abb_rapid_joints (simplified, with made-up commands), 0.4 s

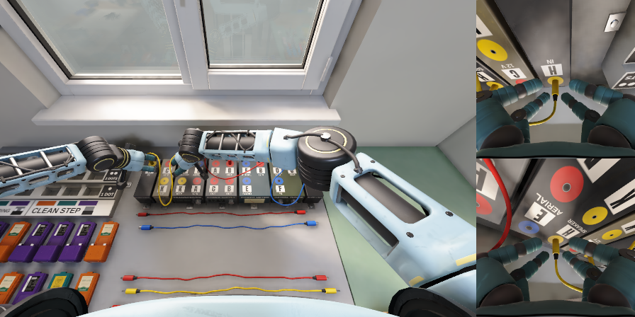R joints 78 -11 -105 60 66 -48 -49, 520 190 87, 37 34 -87, -67 74 1, 32, tips 19 -24 109, 19 24 109, -19 19 131, -19 -18 130. L joints 90 73 -118 108 58 -39 -47, 516 333 87, 49 -8 -87, 15 99 0, 32, tips 19 24 109, 19 -24 109, -19 -17 131, -19 17 131. Torso joints 724. Base. Head 0 53. Camera 128 3 636, 60 0 -80, 0 -100 0
T_ROB_R: MoveAbsJ [77.7,-11.2,-105.0,59.8,65.6,-48.4,-48.8], v10, fine, tool0;
T_ROB_R: g_MoveTo 31.9;
T_ROB_R: Set_thumb [18.6,-24.1,109.1];
T_ROB_R: Set_index [18.6,24.1,109.1];
T_ROB_R: Set_middle [-18.6,18.7,130.6];
T_ROB_R: Set_ring [-18.6,-18.5,130.4];
T_ROB_L: MoveAbsJ [90.2,73.0,-118.0,108.3,58.4,-39.2,-46.9], v10, fine, tool0;
T_ROB_L: g_MoveTo 31.8;
T_ROB_L: Set_thumb [18.6,23.9,109.2];
T_ROB_L: Set_index [18.6,-24.1,109.0];
T_ROB_L: Set_middle [-18.6,-16.7,131.1];
T_ROB_L: Set_ring [-18.6,16.9,130.7];
Set_torso [724.3];
Set_base [0.0,0.0,0.0];
Set_head [0.0,53.0];

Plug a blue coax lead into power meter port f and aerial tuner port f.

T_ROB_R: MoveAbsJ [79.2,-9.0,-104.7,64.3,65.0,-49.6,-46.7], v50, fine, tool0;
T_ROB_R: g_MoveTo 31.7;
T_ROB_R: Set_thumb [18.6,-24.2,109.3];
T_ROB_R: Set_index [18.6,23.8,109.3];
T_ROB_R: Set_middle [-18.6,17.0,131.4];
T_ROB_R: Set_ring [-18.6,-17.0,130.6];
T_ROB_L: MoveAbsJ [91.0,73.8,-117.6,109.3,59.2,-40.3,-47.7], v10, fine, tool0;
T_ROB_L: g_MoveTo 32.0;
T_ROB_L: Set_thumb [18.6,24.0,109.3];
T_ROB_L: Set_index [18.6,-24.3,109.1];
T_ROB_L: Set_middle [-18.6,-17.5,130.4];
T_ROB_L: Set_ring [-18.6,17.3,130.5];
